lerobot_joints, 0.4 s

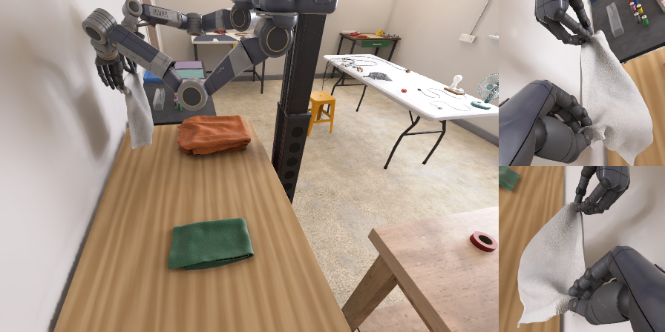R joints 42 80 -72 70 98 -74 -41, 581 -169 1181, 0 0 -100, 41 91 0, 0, tips 16 37 126, 23 52 126, 4 52 126, -13 47 122, -28 49 110. L joints -2 60 -11 64 42 -98 -45, 592 25 1181, 1 0 -100, -34 94 0, 0, tips 16 -42 122, 21 -58 125, 4 -56 124, -12 -52 122, -28 -54 110. Torso joints 757. Base. Camera 327 964 1507, -19 -76 -62, -98 21 4
{"right_j1.pos": 41.5, "right_j2.pos": 79.7, "right_j3.pos": -72.0, "right_j4.pos": 70.1, "right_j5.pos": 97.9, "right_j6.pos": -74.3, "right_j7.pos": -41.2, "right_grip.pos": 0, "right_thumb_x.pos": 16.4, "right_thumb_y.pos": 37.2, "right_thumb_z.pos": 125.6, "right_index_x.pos": 23.4, "right_index_y.pos": 52.1, "right_index_z.pos": 126.3, "right_middle_x.pos": 4.3, "right_middle_y.pos": 52.0, "right_middle_z.pos": 125.8, "right_ring_x.pos": -12.5, "right_ring_y.pos": 46.6, "right_ring_z.pos": 121.8, "right_little_x.pos": -27.9, "right_little_y.pos": 48.9, "right_little_z.pos": 109.6, "left_j1.pos": -2.5, "left_j2.pos": 59.9, "left_j3.pos": -11.4, "left_j4.pos": 64.2, "left_j5.pos": 41.6, "left_j6.pos": -98.2, "left_j7.pos": -44.6, "left_grip.pos": 0, "left_thumb_x.pos": 16.3, "left_thumb_y.pos": -42.2, "left_thumb_z.pos": 121.8, "left_index_x.pos": 21.4, "left_index_y.pos": -57.9, "left_index_z.pos": 125.1, "left_middle_x.pos": 3.6, "left_middle_y.pos": -55.7, "left_middle_z.pos": 124.1, "left_ring_x.pos": -12.1, "left_ring_y.pos": -52.5, "left_ring_z.pos": 121.5, "left_little_x.pos": -27.8, "left_little_y.pos": -54.5, "left_little_z.pos": 109.5, "t1.pos": 756.6, "forward.pos": 0.0, "left.pos": 0.0, "turn_left.pos": 0.0}

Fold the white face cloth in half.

{"right_j1.pos": 35.1, "right_j2.pos": 80.9, "right_j3.pos": -73.2, "right_j4.pos": 69.9, "right_j5.pos": 98.2, "right_j6.pos": -72.8, "right_j7.pos": -38.9, "right_grip.pos": 0, "right_thumb_x.pos": 17.8, "right_thumb_y.pos": 63.6, "right_thumb_z.pos": 114.7, "right_index_x.pos": 20.2, "right_index_y.pos": 38.7, "right_index_z.pos": 120.9, "right_middle_x.pos": 4.7, "right_middle_y.pos": 44.2, "right_middle_z.pos": 121.9, "right_ring_x.pos": -12.5, "right_ring_y.pos": 46.5, "right_ring_z.pos": 121.8, "right_little_x.pos": -27.8, "right_little_y.pos": 48.8, "right_little_z.pos": 109.7, "left_j1.pos": 3.5, "left_j2.pos": 58.3, "left_j3.pos": -10.0, "left_j4.pos": 68.4, "left_j5.pos": 43.8, "left_j6.pos": -104.4, "left_j7.pos": -48.7, "left_grip.pos": 0, "left_thumb_x.pos": 17.1, "left_thumb_y.pos": -55.9, "left_thumb_z.pos": 115.9, "left_index_x.pos": 20.6, "left_index_y.pos": -47.1, "left_index_z.pos": 120.8, "left_middle_x.pos": 4.1, "left_middle_y.pos": -53.6, "left_middle_z.pos": 123.3, "left_ring_x.pos": -12.1, "left_ring_y.pos": -52.4, "left_ring_z.pos": 121.5, "left_little_x.pos": -27.7, "left_little_y.pos": -54.4, "left_little_z.pos": 109.5, "t1.pos": 756.3, "forward.pos": 0.0, "left.pos": 0.0, "turn_left.pos": 0.0}
